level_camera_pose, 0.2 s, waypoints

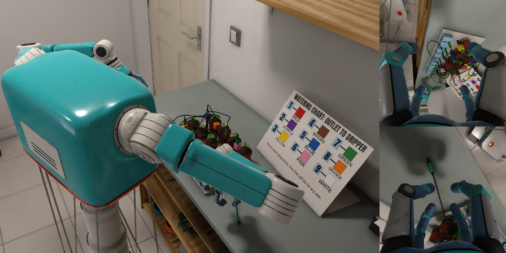R 132 913 835, 17 98 14, -56 -2 83, 39, tips 0 -26 123, 26 0 123, 0 26 123, -26 0 123. L -236 765 1292, 52 84 -16, 1 18 98, 99, tips 0 56 123, 56 0 123, 0 -56 123, -56 0 124. Base. Camera 1003, 0 59 81, 100 0 0
R533728459517598514444498583039t500500500i500500500m500500500r500500500 L441691573552584484501518598099t500500500i500500500m500500500r500500500 B500500500

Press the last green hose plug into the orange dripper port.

R540735454503600503432500573040i501500500m500501500r499500500 L441691573552584484501518598100
